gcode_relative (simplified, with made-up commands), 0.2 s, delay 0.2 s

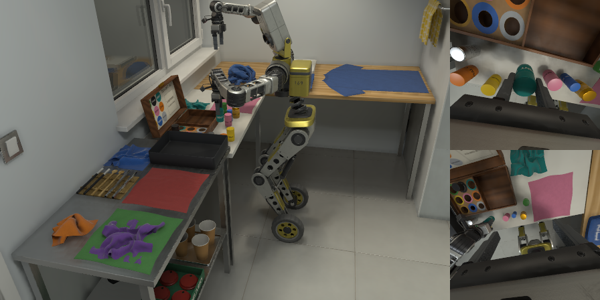R 403 0 434, 0 0 -100, 0 -100 0, 110. L 349 247 129, 0 0 -100, 0 -100 0, 41. Base. Camera -242 2148 959, 25 -84 -48, -96 -26 -5

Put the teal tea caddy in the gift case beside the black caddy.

T2 G91 G1 X29.0 Y5.9 Z0.1 A0.0 B0.0 C0.0 S32.0
